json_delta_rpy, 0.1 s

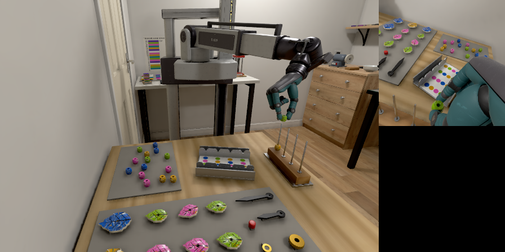R 671 257 153, 42 6 -91, 14 -99 0, 0, tips 15 35 122, 16 62 122, 7 32 70, -8 29 65, -17 31 56. Camera 1247 -14 372, -92 -3 -40, -2 100 -2

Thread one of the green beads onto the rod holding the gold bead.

{"arm": {"position": {"x": -0.6, "y": 0.0, "z": -4.8}, "grip": 0.01}}
